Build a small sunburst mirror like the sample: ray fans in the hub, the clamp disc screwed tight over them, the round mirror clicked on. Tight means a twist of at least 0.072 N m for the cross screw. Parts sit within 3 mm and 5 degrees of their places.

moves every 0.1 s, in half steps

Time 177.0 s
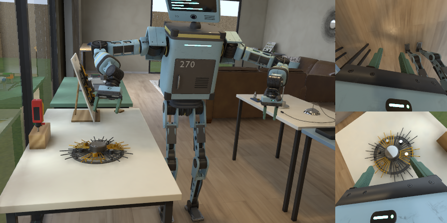C516 R430609613489576436401500516100e403543714 L652625681500600500401500514045e682555750

done
